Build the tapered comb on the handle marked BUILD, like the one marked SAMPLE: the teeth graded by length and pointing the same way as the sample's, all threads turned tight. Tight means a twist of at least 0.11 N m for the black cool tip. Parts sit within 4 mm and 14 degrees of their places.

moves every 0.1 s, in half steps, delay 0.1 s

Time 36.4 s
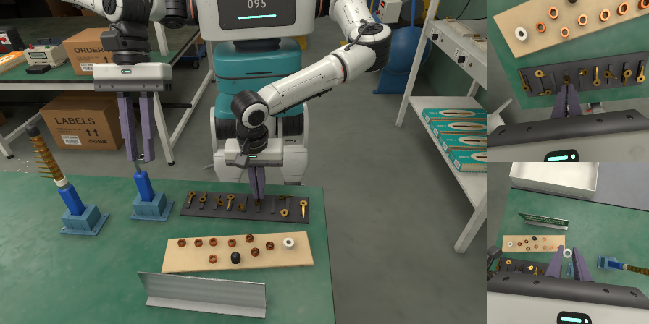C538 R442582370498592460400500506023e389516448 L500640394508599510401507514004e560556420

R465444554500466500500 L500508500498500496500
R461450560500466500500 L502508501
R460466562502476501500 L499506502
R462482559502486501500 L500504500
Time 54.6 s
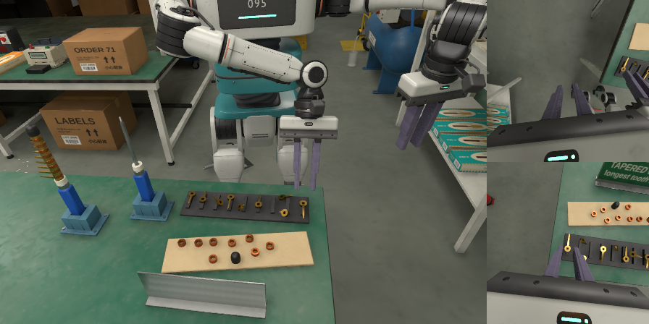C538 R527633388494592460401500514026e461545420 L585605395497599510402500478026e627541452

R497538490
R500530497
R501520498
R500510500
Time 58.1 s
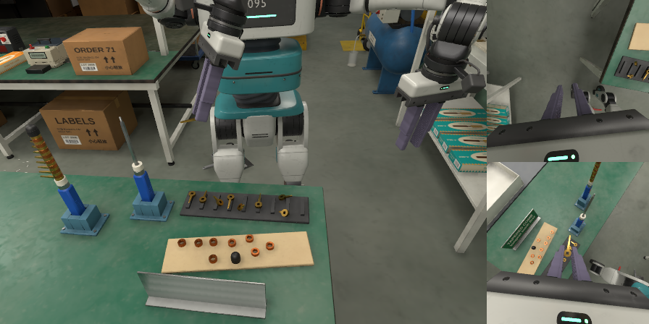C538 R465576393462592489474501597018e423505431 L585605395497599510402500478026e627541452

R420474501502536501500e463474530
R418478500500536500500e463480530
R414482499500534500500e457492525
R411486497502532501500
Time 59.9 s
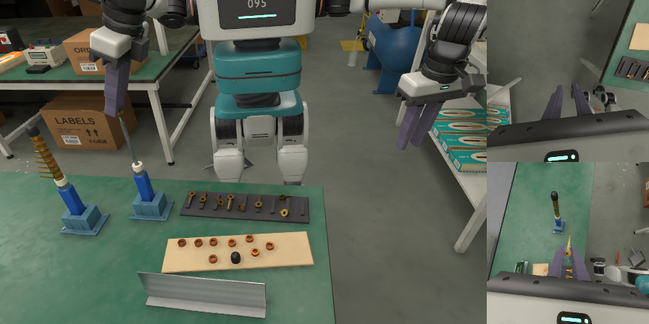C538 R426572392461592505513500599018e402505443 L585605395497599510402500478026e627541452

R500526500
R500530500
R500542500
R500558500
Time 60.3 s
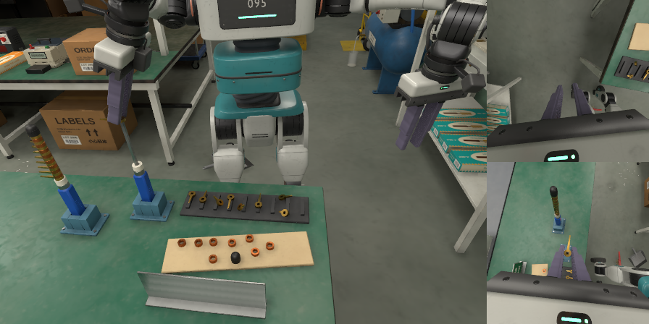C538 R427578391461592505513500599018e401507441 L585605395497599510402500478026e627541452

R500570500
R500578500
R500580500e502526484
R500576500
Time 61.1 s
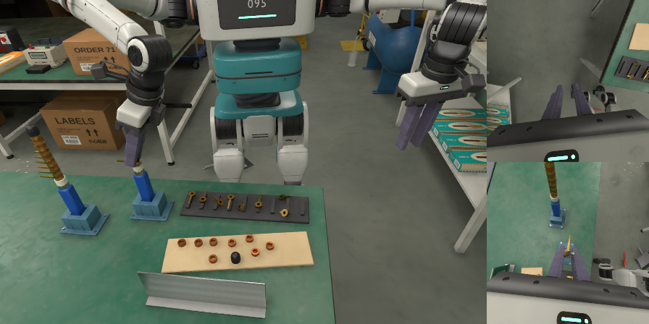C538 R427605392460592505513500599018e402517435 L585605395497599510402500478026e627541452

hold
hold
hold
R503498500
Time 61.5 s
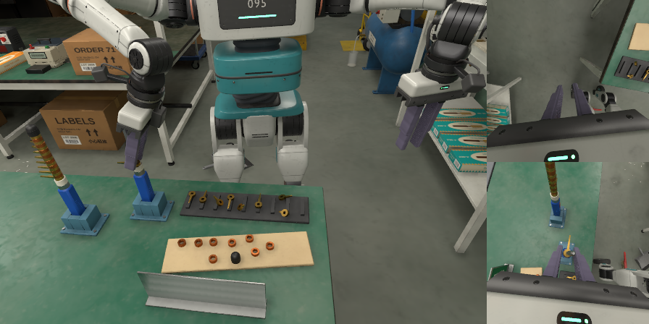C538 R427606392460592505513500599028e401517436 L585605395497599510402500478026e627541452

R514490498
R528482496
R551476485500496500500
R569474474500490500500
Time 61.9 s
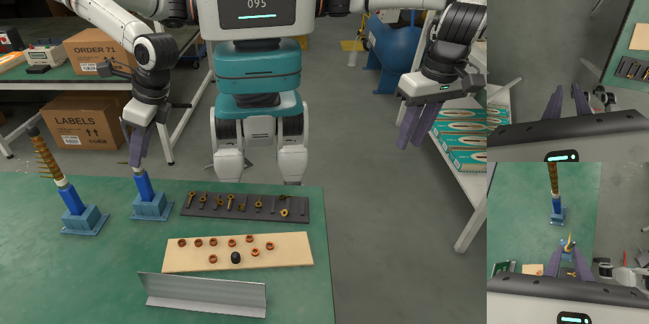C538 R433602390460592504511500599028e406516433 L585605395497599510402500478026e627541452

R565484466500478500500
R550496462500468500500
R538502461500464500500
R534506460498462499500
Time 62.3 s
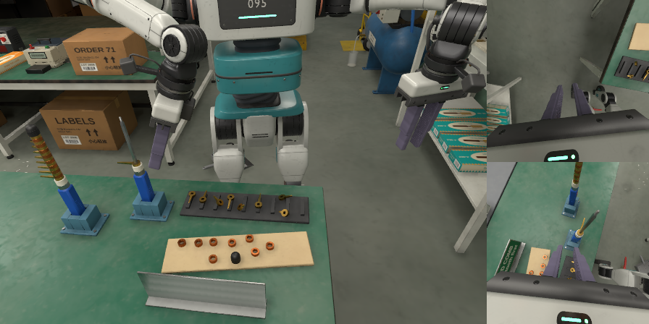C538 R445600382460592496490499600028e415516428 L585605395497599510402500478026e627541452

R534508460498462499500
R534512463500464500500
R535514466500464500500
R535516466498462499500
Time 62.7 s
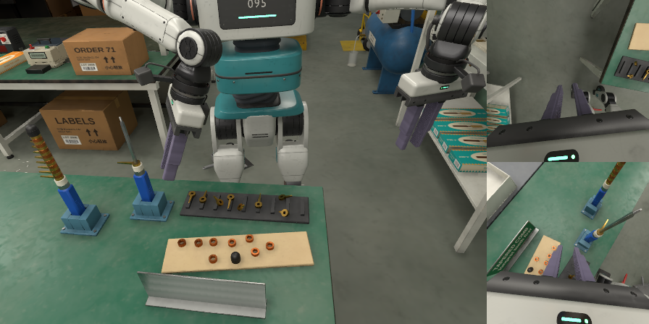C538 R453603374463592485462499593028e420518426 L585605395497599510402500478026e627541452

R535518466498462499500e516508492
R534520468500464500500e519508491
R534524470500464500500e513512492
R534526473498462499500
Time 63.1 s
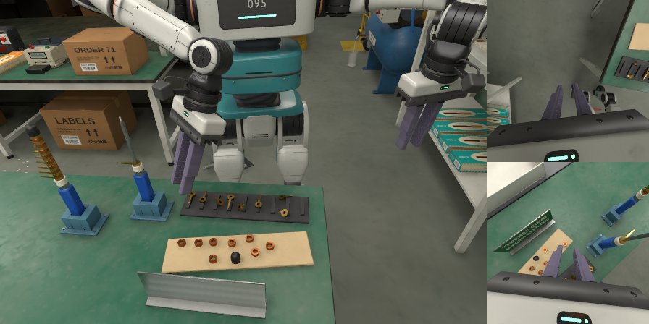C538 R460607367468592476438499578028e424520424 L585605395497599510402500478026e627541452

R534528473498462499500
R535530476500464500500
R533532479500464500500
R530536480498462499500
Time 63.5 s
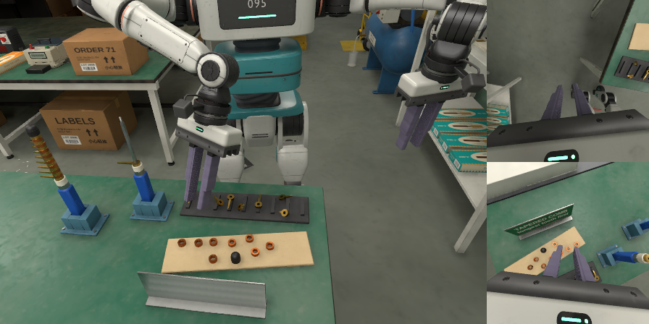C538 R468614361477592468418499558028e425525422 L585605395497599510402500478026e627541452

R525540479498462499500
R523544479500466500500
R518550479500474500500
R511554478500482500500
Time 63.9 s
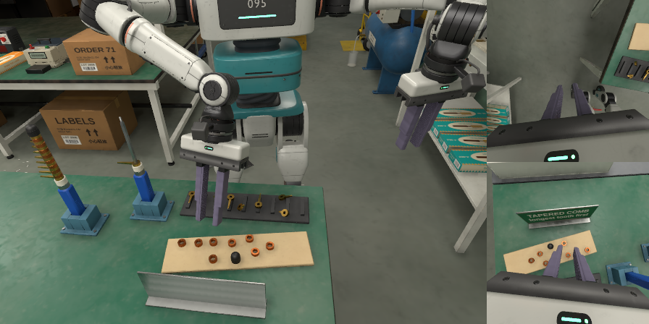C538 R473624357485592463406499535028e426531421 L585605395497599510402500478026e627541452

R505540486501490498500
R500518493
R500504497498500499500
hold
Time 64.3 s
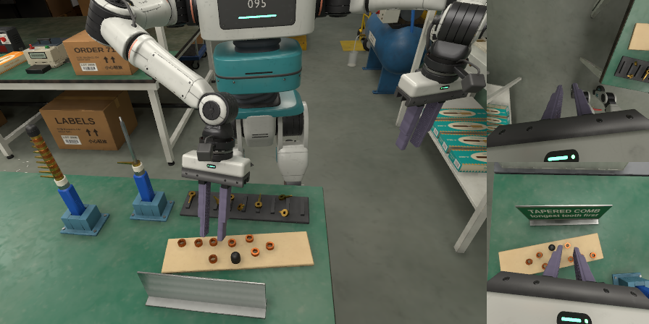C538 R473629355488592462405500531028e427535420 L585605395497599510402500478026e627541452

R500500500
hold
R500500497
R498508493
R495518486
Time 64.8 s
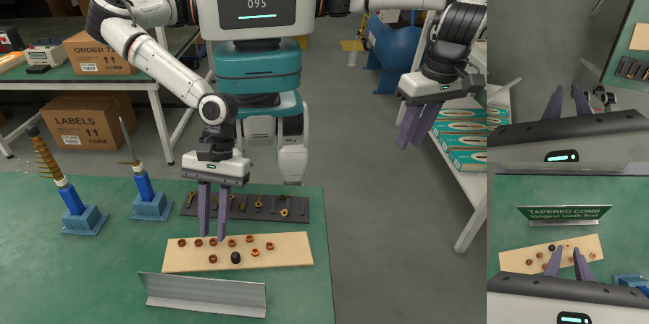C538 R473630354488592462405500531028e427536420 L585605395497599510402500478026e627541452

R492532477
R492542474
R495544484
R499538492e515520496
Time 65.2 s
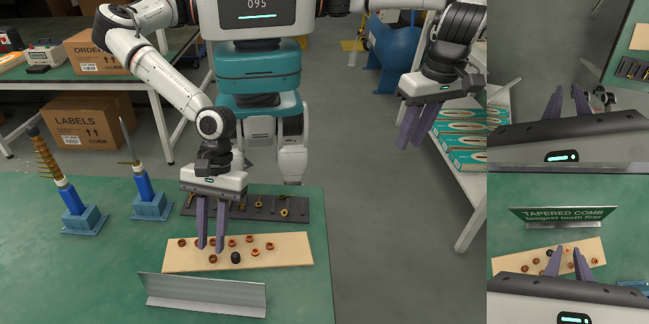C538 R472637350488592463405500531028e430542419 L585605395497599510402500478026e627541452

R498528496
R498520499
R500510500
hold
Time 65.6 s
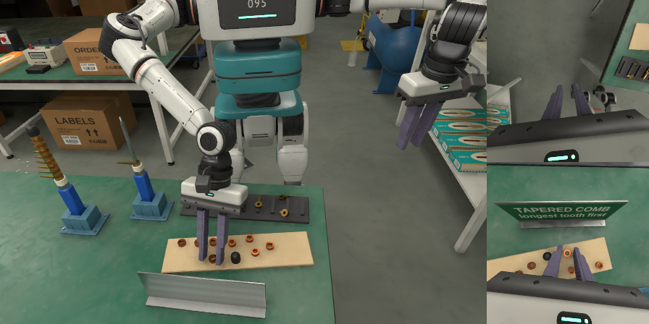C538 R471643349488592462405500531028e431544418 L585605395497599510402500478026e627541452

hold
R500500500500500500489
hold
hold
hold
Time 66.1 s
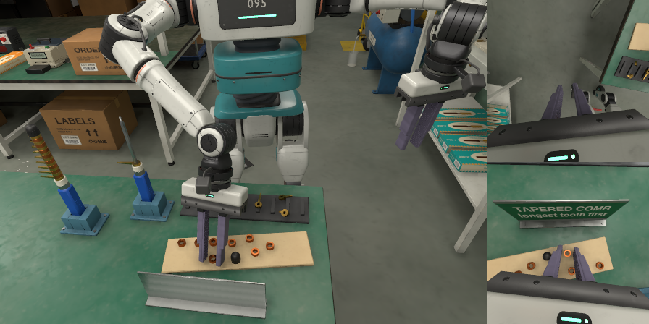C538 R472643349488592462405500531020e431545418 L585605395497599510402500478026e627541452

hold
hold
R500498500
R500484500
R500462500
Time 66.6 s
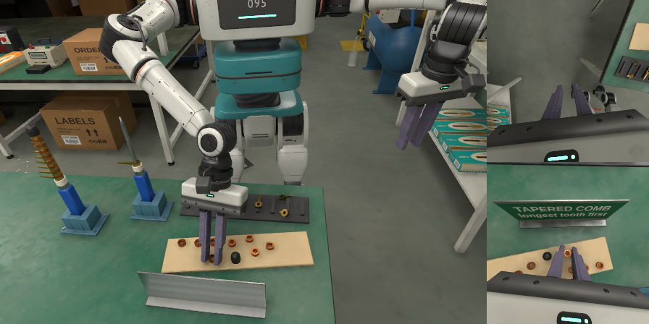C538 R472642349488592462405500531018e431544418 L585605395497599510402500478026e627541452

R495432504500496500500
R489410512500492500500
R481400519500488500500
R475398524500484500500
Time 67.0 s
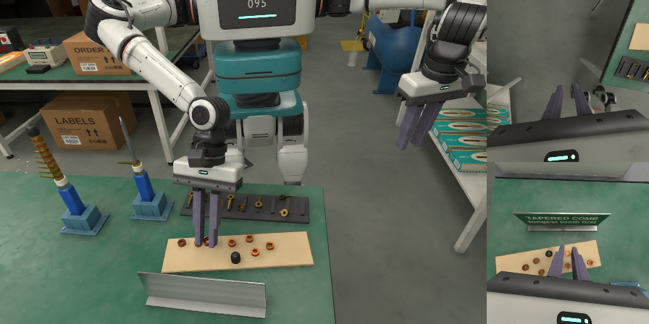C538 R469624351490592461403500526018e423532421 L585605395497599510402500478026e627541452

R469402529502480501500e438434537
R462406534502480501500e434444543
R459408539502480501500e429454550
R457412543502480501500e428464554
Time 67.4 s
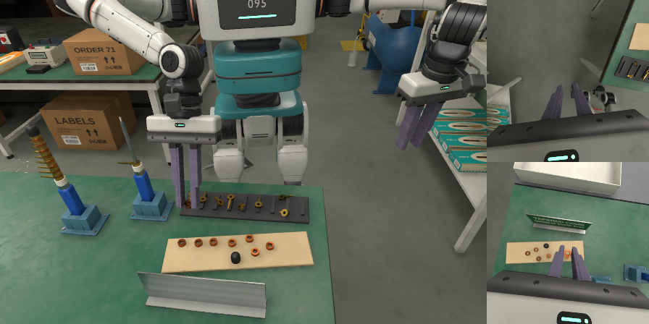C538 R462602359496591460401500510018e408520431 L585605395497599510402500478026e627541452

R451416546502480501500e429468560
R447420548503480500500e430476565
R445424551503480500500e431484571
R442430556502480501500
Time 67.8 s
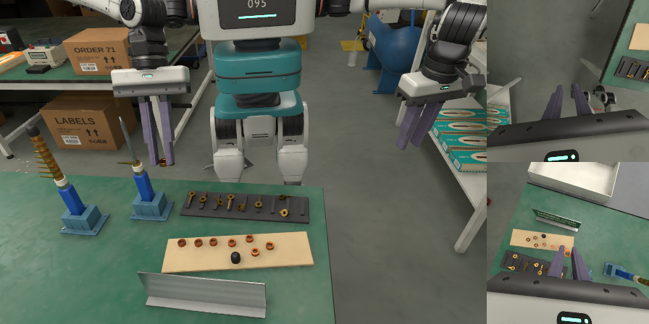C538 R450584369502592460400500495018e392515445 L585605395497599510402500478026e627541452

R436438560502480501500
R432446562502480501500
R432462562503486500500
R439478557503492500500
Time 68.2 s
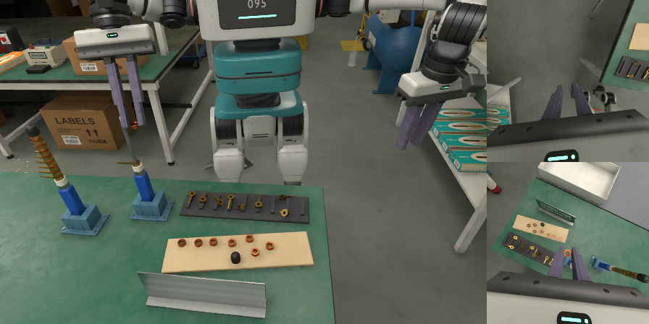C538 R436572383508591460402500481018e378519462 L585605395497599510402500478026e627541452

R455492541502496501500
R471500526
R483504513
hold
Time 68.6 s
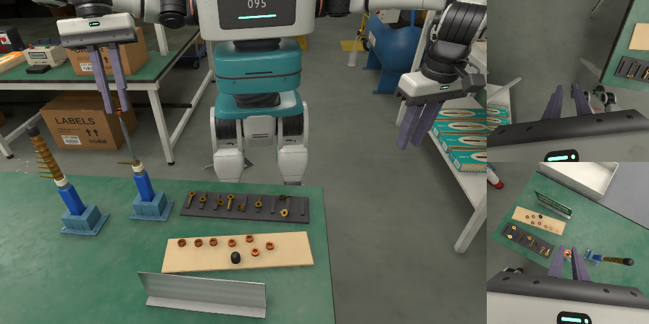C538 R429571389508592461402500479018e373523470 L585605395497599510402500478026e627541452

R497502500
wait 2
R500500500
hold
R500508500
R500518500
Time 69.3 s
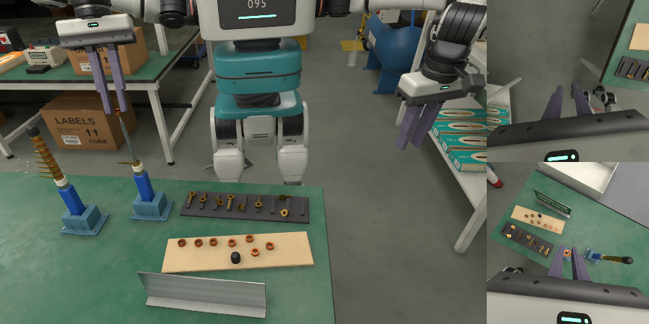C538 R429572389508592461402500479018e373524470 L585605395497599510402500478026e627541452

R500526500
R500532500
R500540500
R500552500e494512505
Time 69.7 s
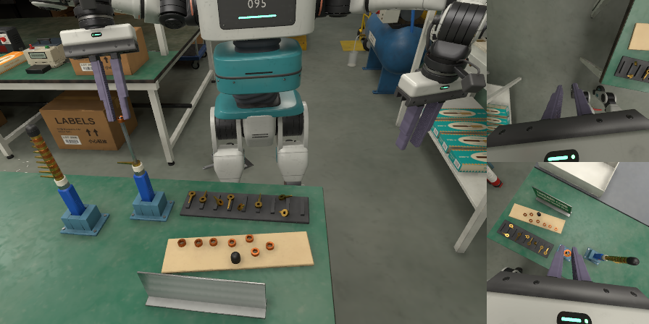C538 R429578389508592461402500479018e372526470 L585605395497599510402500478026e627541452

R500566500e495514504
R502574501e494520501
R500578500e496520499
R500572500
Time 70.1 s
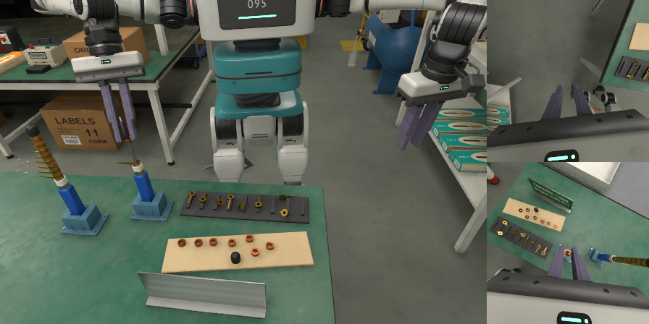C538 R429593389508592461402500479018e371530469 L585605395497599510402500478026e627541452

R499556502
R499536502498500499510
R500516500
R500504500500500500500
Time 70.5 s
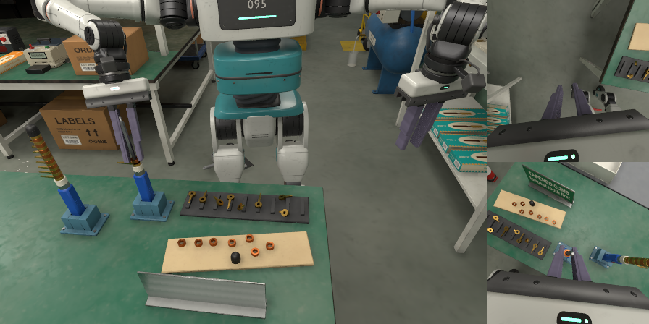C538 R429604390508592461402500479020e371533469 L585605395497599510402500478026e627541452

hold
R500498503
R498492513
R498482526
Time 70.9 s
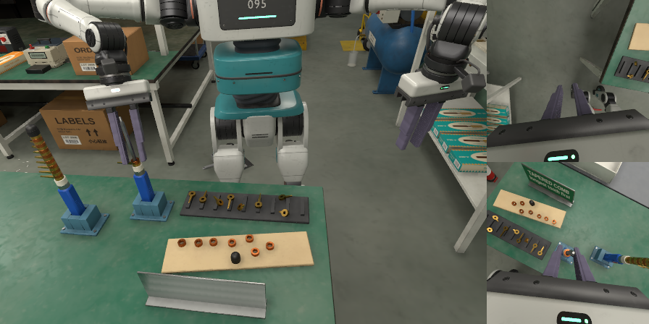C538 R429603391508592461402500479028e370533470 L585605395497599510402500478026e627541452

R509474546
R526472556500502500500
R560484536500506500500
R593498508502512501497e541440413
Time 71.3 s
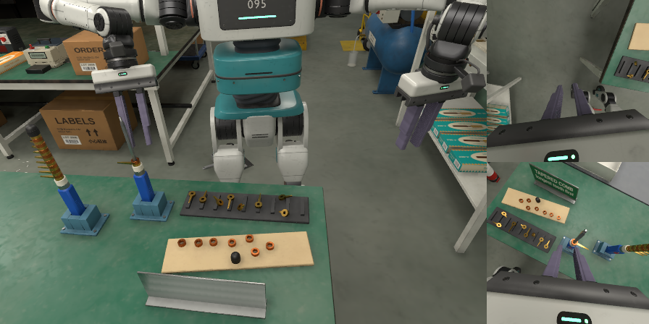C538 R435598400508591460402500482028e370532472 L585605396497599510402500478026e627541452

R606510493502514501500e565430387
R607516489501516498500e580444387
R604520489500516497500e592460394
R604522489500516497500e602472401
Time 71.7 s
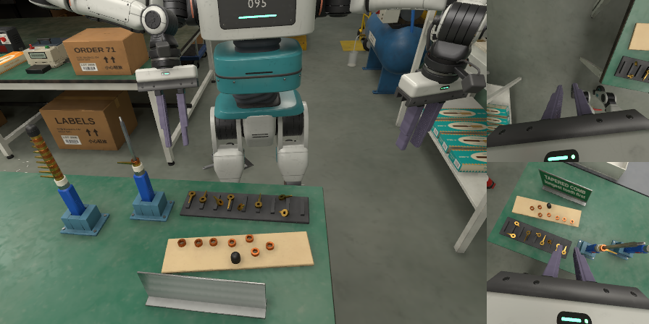C538 R458601398502592460400499493028e388519447 L585605395498599510402500478026e627541452

R604526489500516497500
R603530491498516499500
R599536493498514499500
R598542492500514497500e613518444
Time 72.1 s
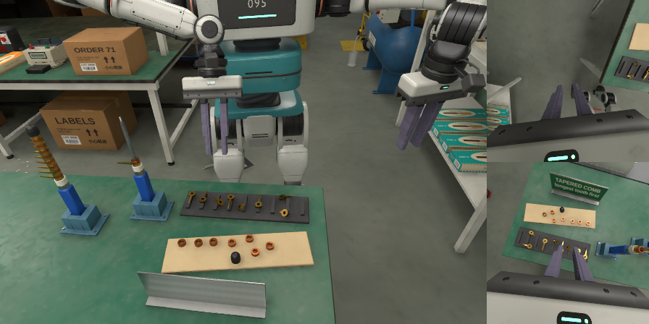C538 R481608396497592460400499506025e413519428 L585605395498599510402500478026e627541452

R590554492501516498500e610528454
R579564491500514500500e599542463
R554568487498508499500e570546475
R529562484
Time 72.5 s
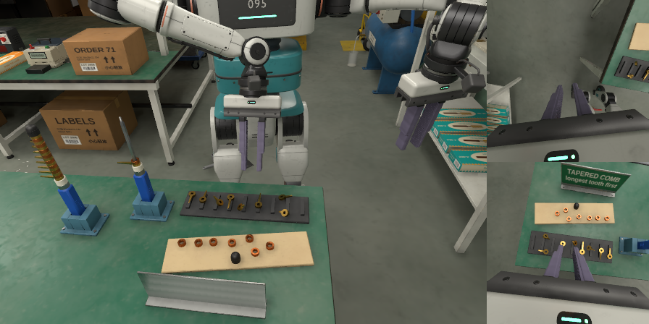C538 R498621394493592461401499516025e435527420 L585605395497599510402500478026e627541452

R509542487
R500520493
R498506496500500500500
L500500500
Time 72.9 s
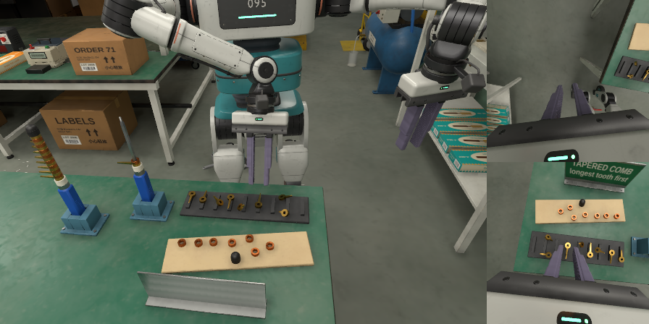C538 R499628392494592461401500516025e437531419 L585605395497599510402500478026e627541452

hold
hold
R499506492
R497516483
R495532476
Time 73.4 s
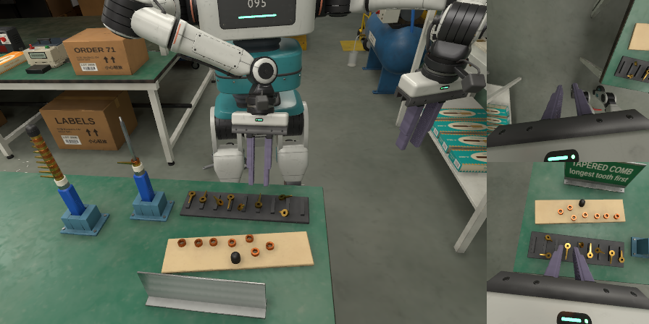C538 R499628391493592461401500516025e437532419 L585605395497599510402500478026e627541452

R496544475
R497544480
R499538492
R500528497
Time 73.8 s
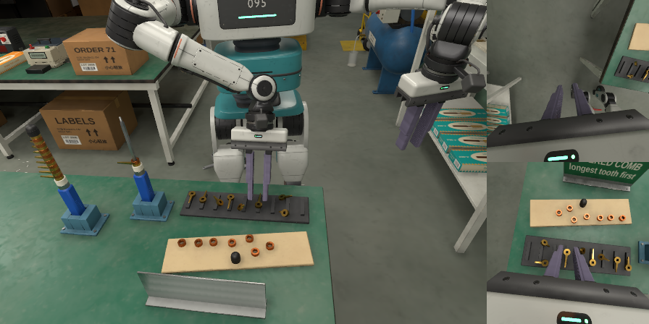C538 R498637387493592461401500516025e438539418 L585605395497599510402500478026e627541452

R500520500
R500512500
hold
hold
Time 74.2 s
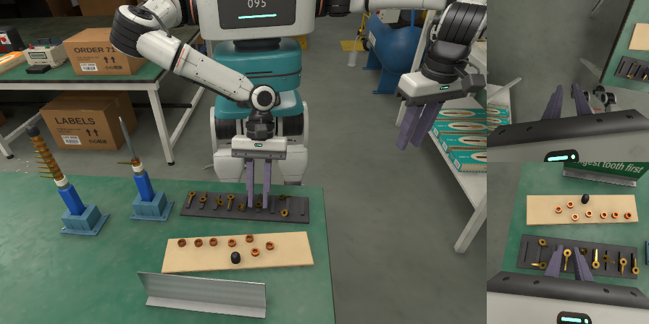C538 R498641386493592461401500516025e438541418 L585605395497599510402500478026e627541452

R500500500500500500491
hold
hold
hold
R500496500
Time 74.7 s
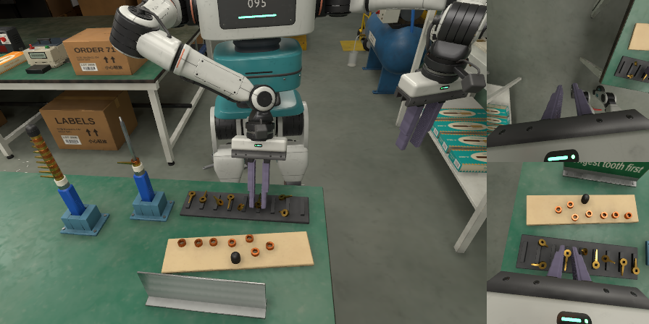C538 R498641386493592461401500516018e438541418 L585605395497599510402500478026e627541452

R500482500
R498462499e490470503
R493434500500494500500e480448507
R487414501500486500500
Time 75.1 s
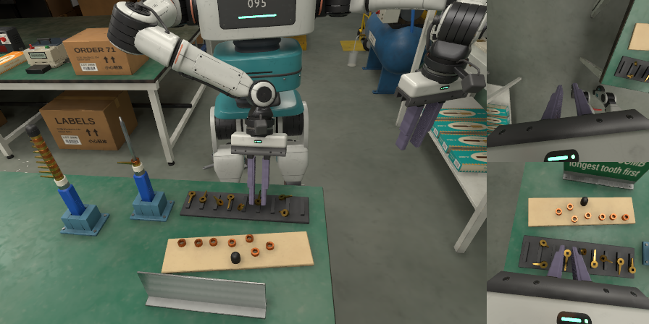C538 R498635386494592461401500515018e436534419 L585605395497599510402500478026e627541452

R482412501500474500500
R476422502500466500500
R474430501500464500500
R474436501502462501500
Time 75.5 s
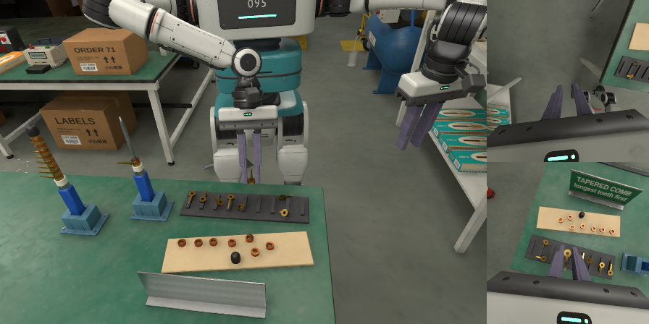C538 R493617387503592460400500494018e422523424 L585605395497599510402500478026e627541452

R472438502502462501500
R469438502500462500500e433472540
R465440504500462500500e433476545
R462442504500464500500
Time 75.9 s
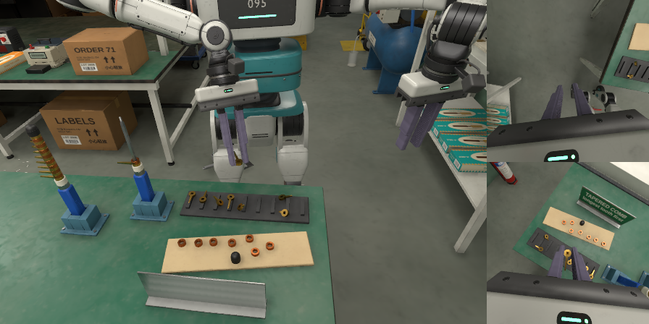C538 R487603387514592462406500466018e406517432 L585605395497599510402500478026e627541452

R460444503500464500500
R457446501502462501500
R454450501502462501500
R453452503499462502500
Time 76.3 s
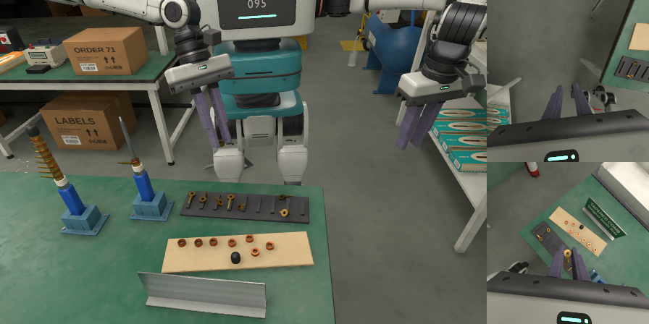C538 R478590388524592468419501441018e393518442 L585605395497599510402500478026e627541452

R449454505499462502500
R446456505502462501500
R445458504502462501500
R442462505500462500500
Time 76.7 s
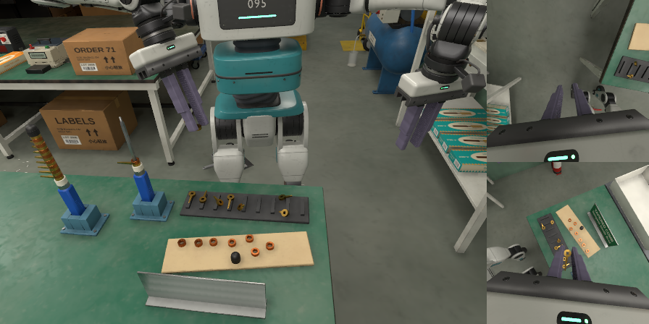C538 R466580389532592476439500420018e384522451 L585605395497599510402500478026e627541452

R439468505500462500500
R438472504499462502500e482506524
R435476504499462502500
R429480505500464503500
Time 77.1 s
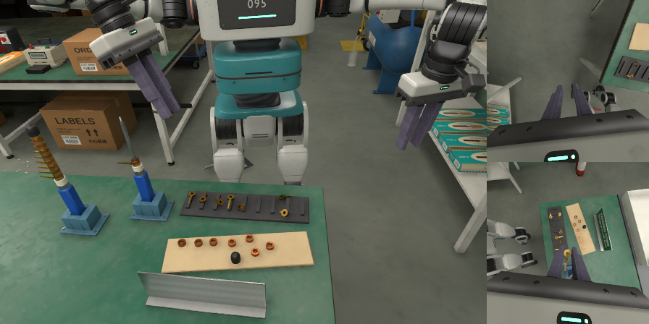C538 R453573390538591486465500406018e379524457 L585605395497599510402500478026e627541452

R422488505502468501500
R420496504500476500500
R436502503500486500500
R456504503
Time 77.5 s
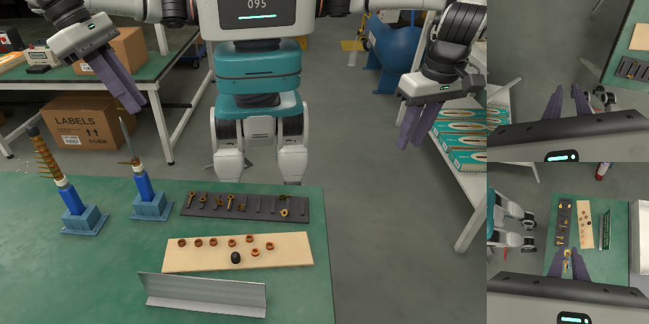C538 R436570391540591494485500401018e376528460 L585605395497599510402500478026e627541452

R473504500
R483504500
R490504500
hold
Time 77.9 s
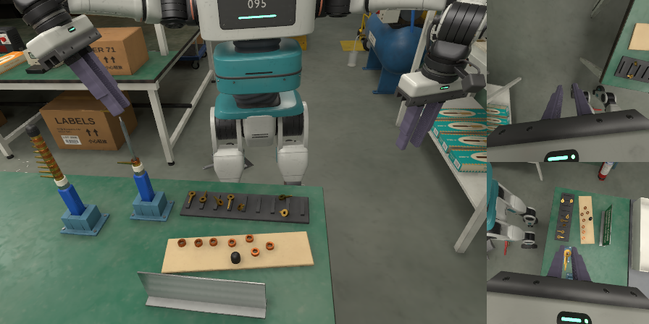C538 R430571391540591495486500401018e375529462 L585605395497599510402500478026e627541452

hold
hold
R500508500499498502500
R500518500499496502500
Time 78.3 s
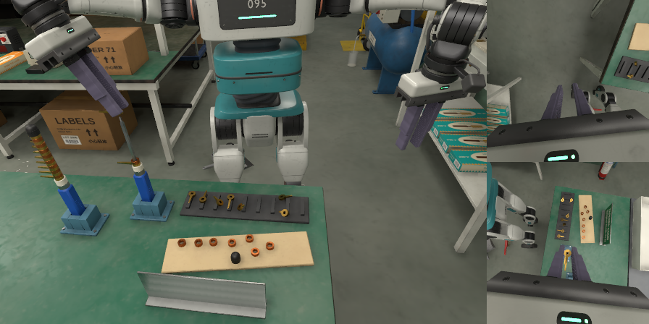C538 R430572391539592494487500401018e375529462 L585605395497599510402500478026e627541452

R500524500
R500528500
R500536500
R500548500e495508506
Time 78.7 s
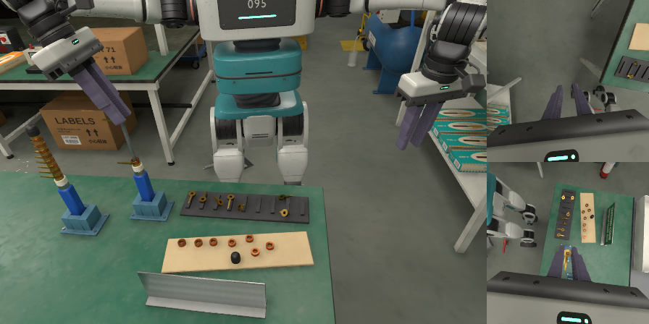C538 R430579391539592495488500401018e374531462 L585605395497599510402500478026e627541452

R500560500
R500570500
R498574499
R500570500
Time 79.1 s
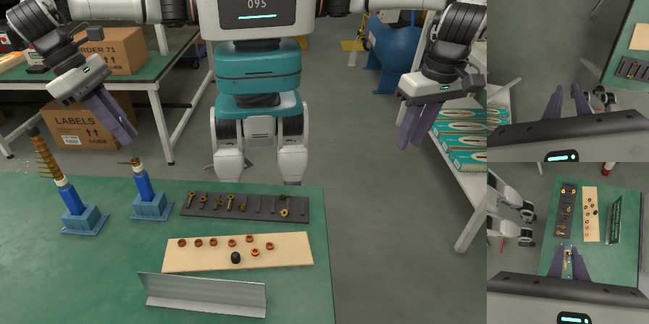C538 R430594391539592495488500401018e373535463 L585605395497599510402500478026e627541452

R500554500
R500534500500500500510
R500514500
R500504500
